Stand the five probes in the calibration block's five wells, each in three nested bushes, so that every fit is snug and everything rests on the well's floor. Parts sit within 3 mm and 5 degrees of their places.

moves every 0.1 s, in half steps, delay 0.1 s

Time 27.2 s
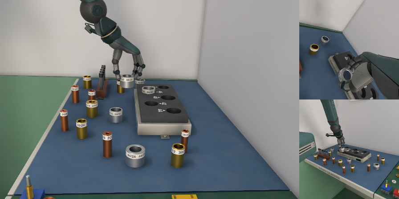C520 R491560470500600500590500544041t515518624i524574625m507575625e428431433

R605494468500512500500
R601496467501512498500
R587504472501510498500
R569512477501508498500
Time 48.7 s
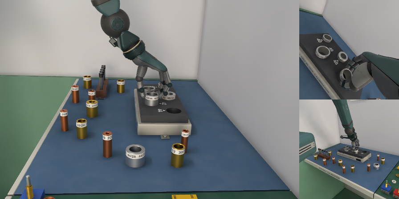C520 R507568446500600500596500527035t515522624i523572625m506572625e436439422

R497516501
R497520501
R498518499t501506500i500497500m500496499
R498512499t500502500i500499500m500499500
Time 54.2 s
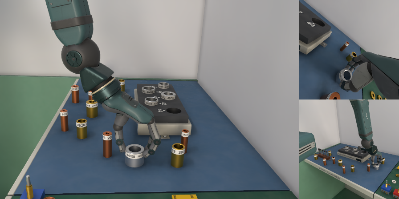C520 R498580386500600500599500486038t515519624i524572625m506572625e440444390

Rt500506499i500497500
hold
R500498500t500507499
R500488500m500496499
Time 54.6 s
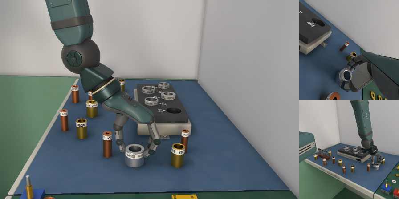C520 R498580386500600500599500486038t515519624i524572625m506572625e440444390

R501474503
R504454509500498500500
R509436518500496500500
R519432537500492500500t500508499i500497499
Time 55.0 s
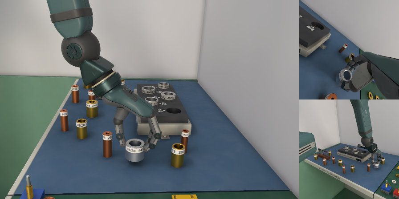C520 R499573387500600500599500487038t515519624i524572626m506572625e438437391

R529442556500488500500
R541462576500484500500m500495499
R549480591500482500500
R552492598500480500500
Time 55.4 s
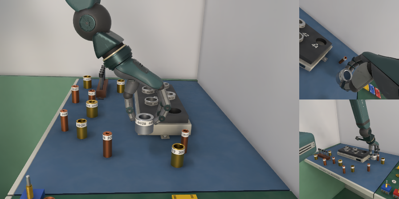C520 R505563399500600500600500496037t515520624i524572625m506572626e436432399

R553496601500482500500
R552498602500482500500
R550498599500484500500
R543498586500486500500
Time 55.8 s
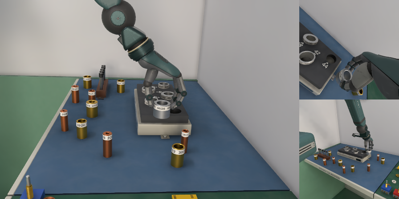C520 R516562420500600500599500510037t515519624i524572625m506572626e438438409

R533498570501490498500
R522498548501492498500
R514498530
R506500514
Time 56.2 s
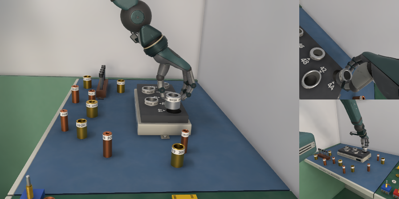C520 R522562432500600500599500517037t515519624i524572625m506572626e439442414

hold
hold
R500498500
hold
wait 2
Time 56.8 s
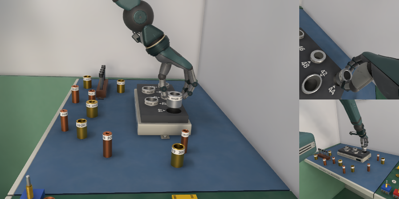C520 R523562433500600500598500517037t515519624i524572625m506572626e439442415

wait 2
R500508500
R501518498
R501522498
R501518498
R500514500
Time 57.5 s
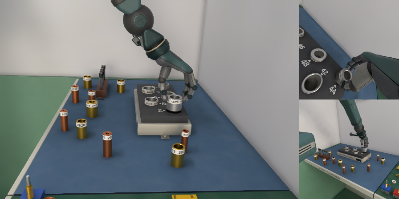C520 R523566433500600500598500517037t515519624i524572625m506572626e440445415

R500510500
R500506500
R500502500
hold
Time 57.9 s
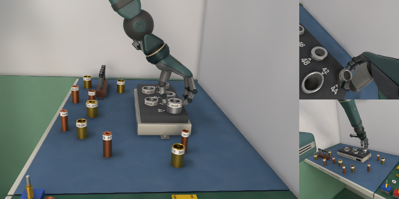C520 R523568433500600500598500517037t515519624i524572625m506572626e441447415

hold
R499508502
R498516504
R498520504
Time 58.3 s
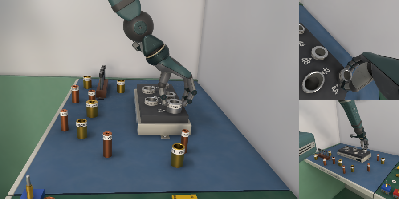C520 R523569433500600500598500517037t515519624i524572625m506572626e441448415

R499516502t501506500m500496499
R500510500t500502500i500499500m500499500
Rt500499500i500501500m500501500
Rt500497500i500504500m500503500
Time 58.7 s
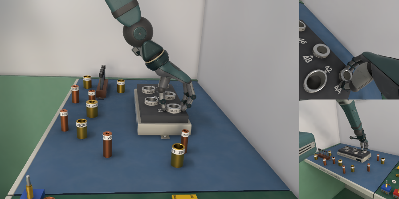C520 R523572434500600500598500517039t515518625i524572625m506573626e441450415

Rt500496500i500505500m500504500
hold
Rt500499500m500503500
Ri500501500
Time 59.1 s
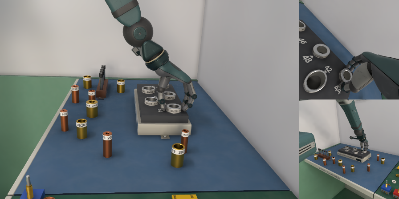C520 R523572434500600500598500517047t515515625i524577625m506578626e441450415

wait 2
R500490500
R498478495t500505500i499496500m500495499
R497464476500504500500i499498500m500497499
R498462452500508500500i500497500m500496500
